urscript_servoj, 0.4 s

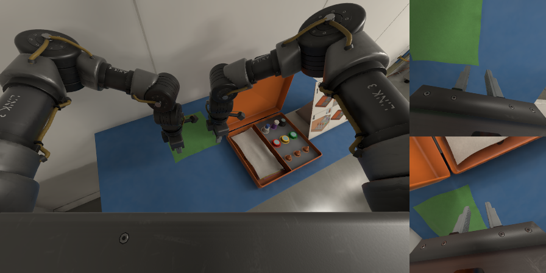R joints 98 3 -122 96 -58 5 76, 485 -52 127, 0 0 -100, -96 -29 0, 34. L joints 92 15 -112 112 -69 -7 -67, 434 112 127, 0 0 -100, -95 -30 0, 34. Torso joints 812. Base. Head 0 57. Camera 120 1 694, 54 0 -84, 0 -100 0
servoj([1.7089, 0.0446, -2.1301, 1.6819, -1.0078, 0.0794, 1.3238]) # right
rq_move(176) # right
servoj([1.5995, 0.2582, -1.9534, 1.9584, -1.2101, -0.1135, -1.1652]) # left
rq_move(176) # left
set_torso([0.812])
set_base([0.000, 0.000, 0.0000])
set_head([-0.0016, 1.0000])

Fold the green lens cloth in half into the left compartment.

servoj([1.7089, 0.0519, -2.1312, 1.6872, -1.0055, 0.0759, 1.3212]) # right
servoj([1.5999, 0.2528, -1.9525, 1.9538, -1.2113, -0.1098, -1.1653]) # left
set_base([0.000, 0.000, 0.1228])
